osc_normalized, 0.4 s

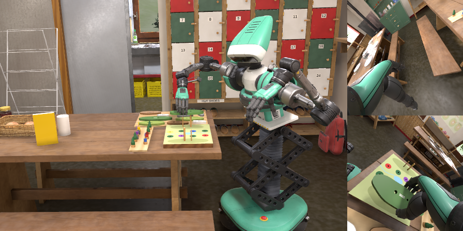R 444 -176 124, 1 -1 -100, 32 95 -1, 64, tips 15 7 124, 21 86 125, 4 86 125, -13 84 122, -28 82 109. L 374 544 285, -1 0 -100, -100 0 1, 96, tips 15 12 123, 21 -106 124, 4 -106 125, -13 -107 122, -28 -104 102. Base. Camera 1088 1705 693, -28 -92 -29, -95 30 -3

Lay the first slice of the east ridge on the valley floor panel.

[-0.002, -0.002, -0.053, 0.000, 0.000, 0.000, -0.01, 0.000, 0.000, 0.000, 0.000, 0.000, 0.000, 0.000, 0.000, 0.000, 0.000, 0.000, 0.000, 0.000, 0.000, 0.000, 0.000, 0.000, 0.000, 0.000, 0.000, 0.000, -1.00, 0.000, 0.000, 0.000, 0.000, 0.000, 0.000, 0.000, 0.000, 0.000, 0.000, 0.000, 0.000, 0.000, 0.000, 0.000, 0.000, 0.000, 0.000]
